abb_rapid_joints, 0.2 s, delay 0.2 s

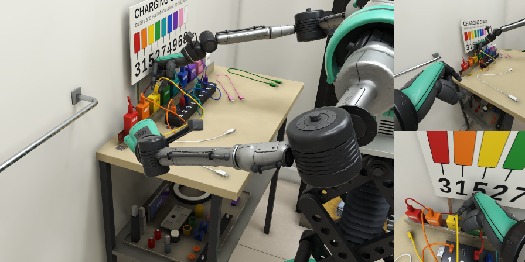R joints 63 34 -71 69 61 -29 53, 671 -93 112, 13 58 -81, 99 -11 8, 0, tips 7 34 124, 16 54 126, 7 45 62, -10 43 56, -22 41 50. L joints 26 84 -45 97 163 -41 -69, 454 297 163, 6 -62 -78, -78 45 -42, 15, tips 15 -26 124, 15 -68 125, 6 -43 74, -10 -40 66, -21 -39 59. Torso joints 309. Base. Camera 15 1126 744, 33 -80 -50, -91 -40 4
T_ROB_R: MoveAbsJ [63.1,33.6,-70.6,69.2,61.0,-29.3,53.2], vmax, fine, tool0;
T_ROB_R: g_MoveTo 0.1;
T_ROB_R: Set_thumb [6.7,34.4,124.3];
T_ROB_R: Set_index [16.2,54.0,125.9];
T_ROB_R: Set_middle [6.9,44.9,62.1];
T_ROB_R: Set_ring [-9.8,43.2,55.6];
T_ROB_R: Set_little [-22.2,41.4,50.4];
T_ROB_L: MoveAbsJ [26.1,83.7,-45.3,96.7,162.7,-40.8,-68.8], vmax, fine, tool0;
T_ROB_L: g_MoveTo 14.8;
T_ROB_L: Set_thumb [15.2,-25.9,123.9];
T_ROB_L: Set_index [15.3,-68.0,125.3];
T_ROB_L: Set_middle [6.4,-43.4,74.4];
T_ROB_L: Set_ring [-9.7,-40.3,66.0];
T_ROB_L: Set_little [-21.3,-39.0,59.3];
Set_torso [308.6];
Set_base [0.0,0.0,0.0];

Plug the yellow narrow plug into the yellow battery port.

T_ROB_R: MoveAbsJ [63.1,32.7,-71.0,66.5,66.7,-28.2,46.5], vmax, fine, tool0;
T_ROB_R: g_MoveTo 0.0;
T_ROB_R: Set_thumb [17.3,64.4,112.6];
T_ROB_R: Set_index [21.4,27.7,113.0];
T_ROB_R: Set_middle [6.9,44.9,62.0];
T_ROB_R: Set_ring [-9.9,43.3,55.3];
T_ROB_R: Set_little [-21.3,41.2,51.0];
T_ROB_L: MoveAbsJ [26.3,83.5,-45.4,96.5,162.3,-40.9,-68.4], vmax, fine, tool0;
T_ROB_L: g_MoveTo 14.9;
T_ROB_L: Set_thumb [15.3,-25.7,124.0];
T_ROB_L: Set_index [14.6,-68.1,125.6];
T_ROB_L: Set_middle [6.3,-43.3,73.8];
T_ROB_L: Set_ring [-9.7,-40.3,65.8];
T_ROB_L: Set_little [-20.6,-38.9,58.6];
Set_base [0.0,0.2,0.0];
